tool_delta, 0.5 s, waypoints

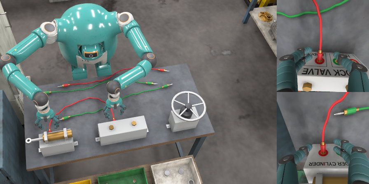R -405 1587 814, 1 99 -13, 97 2 25, 56, tips 0 -37 145, 12 36 147, -12 36 147. L -42 1585 902, 4 99 -11, 97 -1 25, 56, tips 0 37 145, 12 -36 147, -12 -36 146. Base. Camera 1681, 5 83 56, 100 -6 0

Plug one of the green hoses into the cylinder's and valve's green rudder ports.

R535522471503500540501t500499500i500501500m500500500 L544575473496499452501t500500500i500499500m500500500 B500500500
